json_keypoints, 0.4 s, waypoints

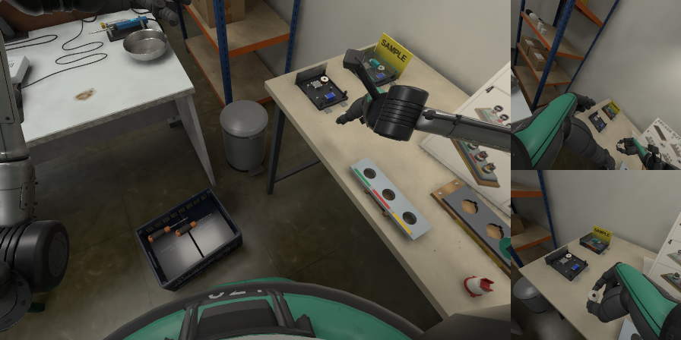R 467 -272 100, 38 27 -89, 59 -81 1, 7, tips 15 31 124, 15 63 125, 6 44 70, -10 41 63, -22 39 57. L 517 42 337, -20 -91 -36, -98 19 7, 96, tips 15 12 123, 21 -106 124, 4 -106 125, -13 -107 122, -28 -104 102. Base. Camera 105 -10 523, 50 -8 -86, -14 -99 1
{"right": {"points": [421.0, -304.5, 206.5, 458.6, -261.3, 100.2, 474.6, -283.5, 100.4], "thumb": [15.4, 30.9, 124.1], "index": [15.5, 62.6, 124.9], "middle": [6.3, 43.8, 70.1], "ring": [-9.7, 41.1, 62.7], "little": [-21.5, 39.4, 56.7]}, "left": {"points": [540.6, 151.2, 380.7, 459.8, 52.9, 341.1, 573.5, 31.0, 333.4], "thumb": [15.0, 12.0, 123.1], "index": [21.1, -105.7, 124.2], "middle": [4.0, -106.2, 125.3], "ring": [-12.6, -106.9, 121.5], "little": [-28.1, -104.4, 102.2]}, "base": [0.0, 0.0, 0.000]}

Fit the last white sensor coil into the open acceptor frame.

{"right": {"points": [571.3, -335.6, 192.6, 618.0, -304.2, 85.9, 627.3, -325.8, 86.2], "thumb": [15.5, 33.5, 123.4], "index": [15.7, 60.1, 124.2], "middle": [6.2, 43.7, 70.7], "ring": [-9.8, 41.2, 62.7], "little": [-21.1, 39.3, 57.2]}, "left": {"points": [541.0, 151.4, 380.4, 460.2, 53.1, 340.9, 573.8, 31.2, 333.2]}}
